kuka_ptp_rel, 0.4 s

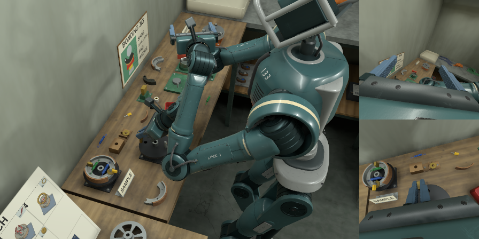R joints 66 -2 -90 85 -158 87 89, 512 97 925, 70 -1 -71, -1 -100 1, 7. L joints 54 11 -28 133 -126 72 19, 376 -54 1298, 40 -91 -7, -92 -40 2, 110. Torso joints 441. Base. Camera 102 923 1888, 22 -68 -70, -95 -31 0

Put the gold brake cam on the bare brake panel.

R: PTP_REL {A1 1.67, A2 2.23, A3 -4.32, A4 2.50, A5 2.18, A6 -1.51, A7 4.29}
R: GRIP(0.0)
L: PTP_REL {A1 -0.03, A2 0.07, A3 0.09, A4 0.04, A5 0.10, A6 -0.02, A7 -0.03}
